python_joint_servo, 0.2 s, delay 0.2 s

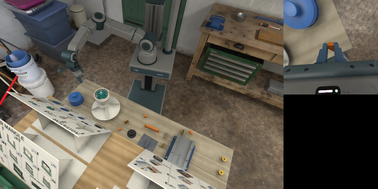R joints 93 71 81 93 108 -80 36, 425 -418 90, 1 0 -100, -63 -78 0, 15. Torso joints 492. Camera 1052 181 956, -57 -13 -81, -24 97 2
arm.servo_j([1.624, 1.243, 1.413, 1.624, 1.890, -1.395, 0.628])
arm.gripper.move(0.015)
torso.move(0.492)

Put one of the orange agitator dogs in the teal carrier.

arm.servo_j([1.591, 1.155, 1.525, 1.647, 1.980, -1.486, 0.597])
arm.gripper.move(0.000)
